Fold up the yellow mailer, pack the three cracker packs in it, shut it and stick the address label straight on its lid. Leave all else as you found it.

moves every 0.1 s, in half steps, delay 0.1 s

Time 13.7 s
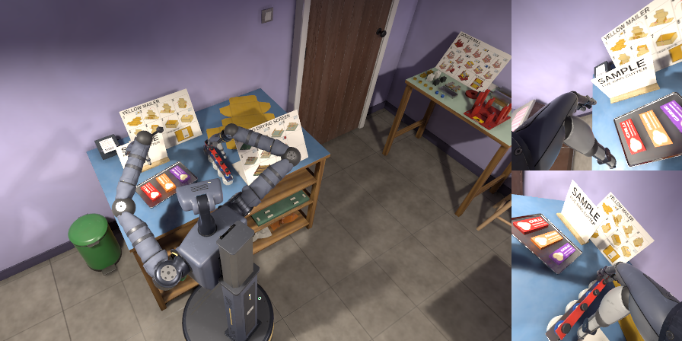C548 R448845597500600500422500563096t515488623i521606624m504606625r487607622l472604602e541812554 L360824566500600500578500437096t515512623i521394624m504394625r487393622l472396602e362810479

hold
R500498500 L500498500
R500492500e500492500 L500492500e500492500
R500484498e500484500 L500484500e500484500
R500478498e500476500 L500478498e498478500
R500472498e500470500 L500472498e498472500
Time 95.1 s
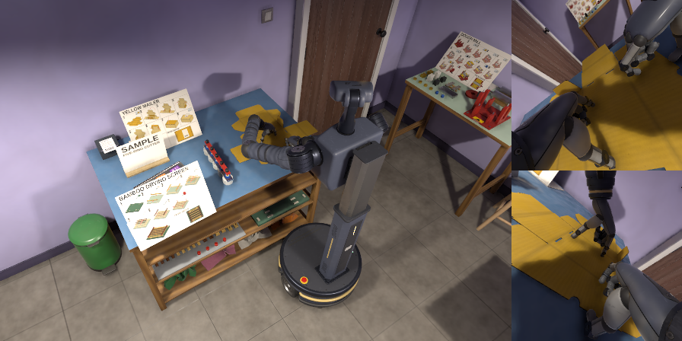C548 R552895652489598518451479585035t516511610i516579609m506544574r490540566l479539560e646860648 L520894676500600503423502436071t514512621i515397624m506457574r490460566l478461559e492830586

Rt500508496 Lt503496501
Rt500509496 Lt505496502
Lt504496502
Lt504496501
R491500514 Lt500495501
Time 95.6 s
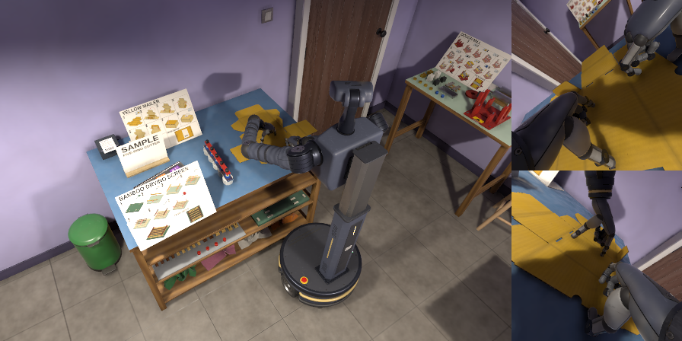C548 R552895652489598518451479585032t516514608i516579609m506544574r490540566l479539560e646860648 L519894676501600503423502436070t515513622i515398625m506457574r490460566l478461559e491830586

R489498517t500506497 Lt504496501
R489494517 Lt503496501
R491492514502502502500 Lt505496502i504511503
R491490514505502503500 Lt504496502i505511503
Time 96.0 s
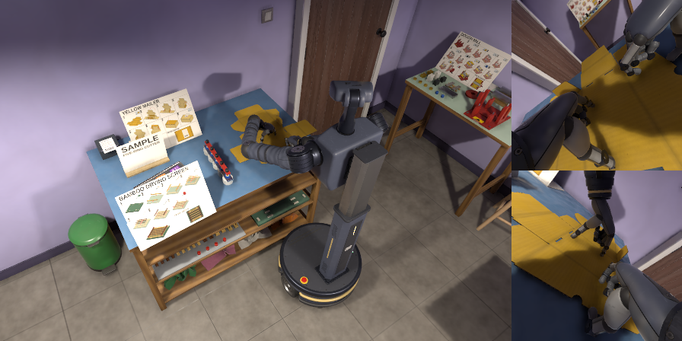C548 R552895652489598518452479585032t515515608i516579609m506544574r490540566l479539560e646860648 L519894676501600503423502436070t514513621i514398625m506457574r490460566l479461559e491831586

R491488514505500503500 Lt500495502
R489486517505500503500 Lt504496501
R489486517507500503500
R489484517507500505500 Lt500495501
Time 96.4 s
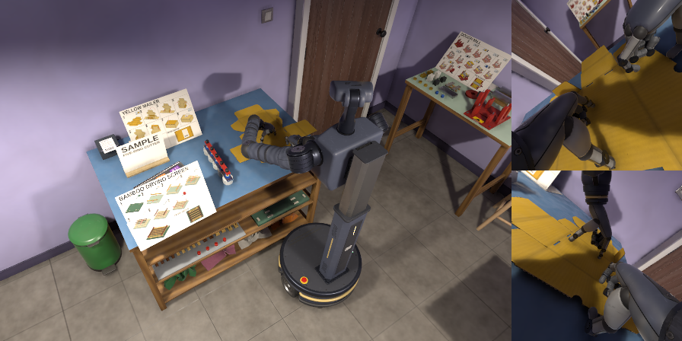C548 R552892652487597522452475584031t515515608i516579609m506544574r490540566l479539560e646860648 L519894677500600503423502436070t514513621i514398625m506457574r490460566l478461559e491830586

R488482519507502505500t501505497 Lt503495502i505511503
R488480521509502504500e494492511
R486478523511500506500 Lt505496502i506511503
R484480524511500506500 Lt504496502
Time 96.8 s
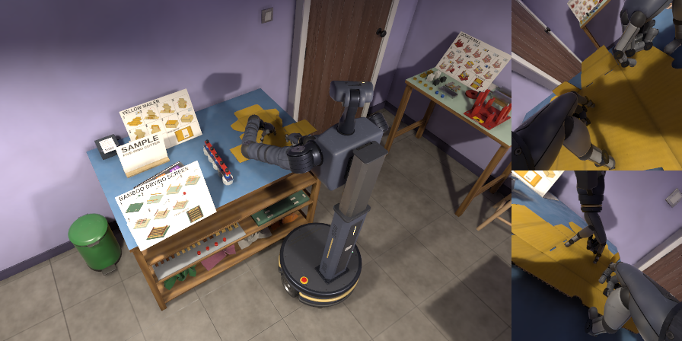C548 R551888654484595527453469582031t515515607i516579609m506544574r490540566l479539560e645859649 L519894677500600503424502435070t514513622i514398625m506457574r490460566l478461559e491830586

R483480526511502506500t501504498 Lt505496501
R483482528511502506500t501504499 Lt503495501
R484486530509500506500 Lt505496501i506511503
R482490532509502506500
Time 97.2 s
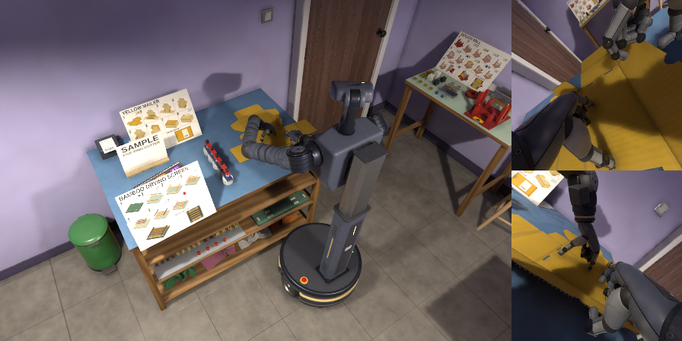C548 R550883655481592533454462580030t515516607i516579609m506544574r490540566l479539560e645858650 L519894676500600503424502435071t514513622i514398625m506457574r490460566l478461559e491830586

R483494534509504504500t502503500
R483502536507504503500 Lt503495501i506511503
R481506539t503501501 Lt505496501
R480510543504504499500t503500501 Lt505496501
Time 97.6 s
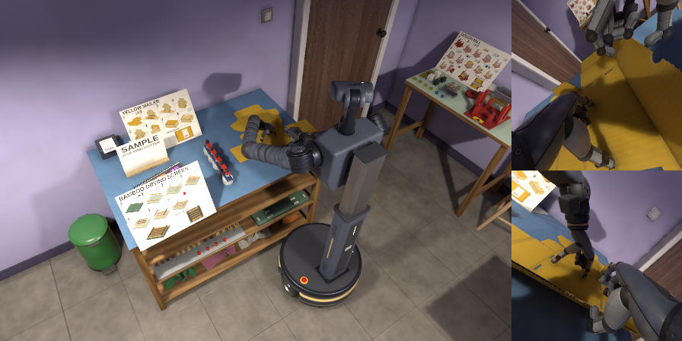C548 R547878659479590537457457579028t514518606i516579609m506544574r490540566l479539560e643857651 L519894676500600503424502436070t513512621i515398625m506457574r490460566l478461559e491831586

R479514545502504500500t503499502e489492508 Lt501496501i506511503
R477520548502506500500t504497503e489490508 Lt504496502
R476522552502506500500t504495503 Lt506496502i506511503
R476526552500506498500t504492504 Lt504496502
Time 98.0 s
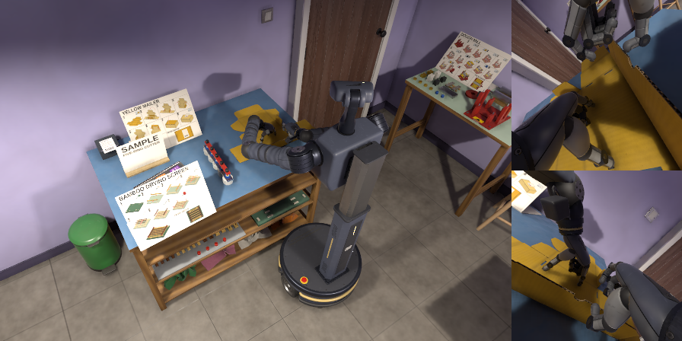C548 R543876667479590539460456580023t515524605i516579609m506544574r490540566l479539560e640855653 L519894676500600503424502435070t513512622i516398625m506457574r490460566l478461559e492830586

R478530550500504498500t503488505 Lt506496501
R479532545500504500500t502485505 Lt503496501
R476512544502504502500t501494502 Lt504496501
R477516539t500497500
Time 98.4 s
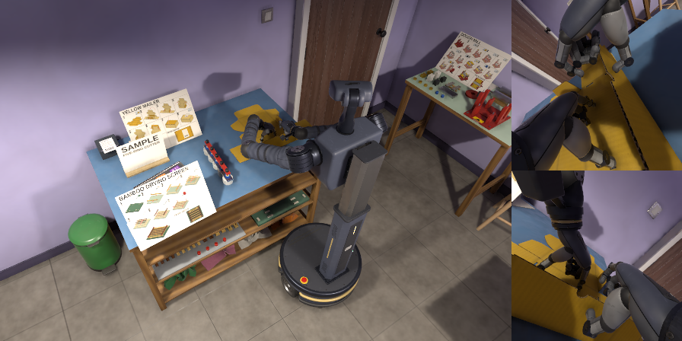C548 R539880676482590540462456582036t518510610i516579609m506544574r490540566l479539560e637854654 L519894677501600503424502436070t515513622i517398625m506457574r490460566l478461559e491830586

R479522537t499500500 Lt502495501i503510502
R482524532t499502499e491496504 Lt504495501
R485522526e493496504 Lt503495501
R491518518t499504499e496500501 Li503511503
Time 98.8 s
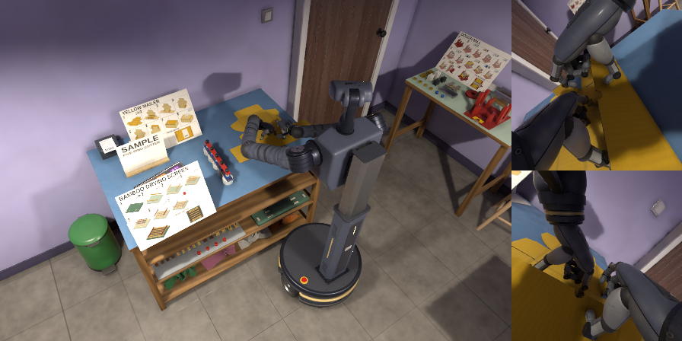C548 R536883681482590540462456582037t517509610i516579609m506544574r490540566l479539560e635854654 L519894677501600503423503436070t514513621i517398625m506457574r490460566l478461559e491830586

R495522515t499505499e500502498 Lt502496502i503511503
R495534515t499506499e501506494 Li503511503
R495538515t499505500e500508492
R497534517t500504500e501506496 Lt506496501
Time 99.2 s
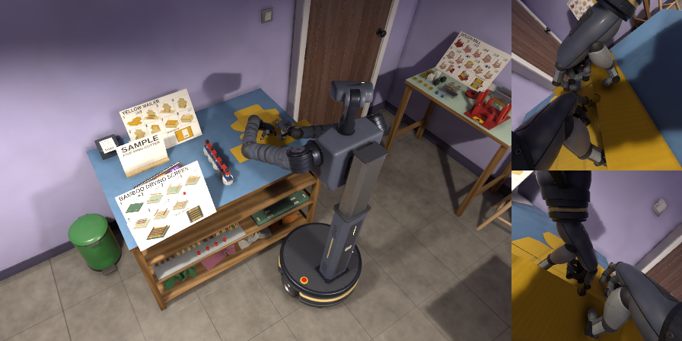C548 R536885680481590539462457582032t515514607i516579609m506544574r490540566l479539560e634854653 L519894676500600503424502436070t512512622i515398625m506457574r490460566l479461559e492830586

R498530521502502500500t501502501
hold
hold
Rt502500502 Lt505496502
Lt504496502
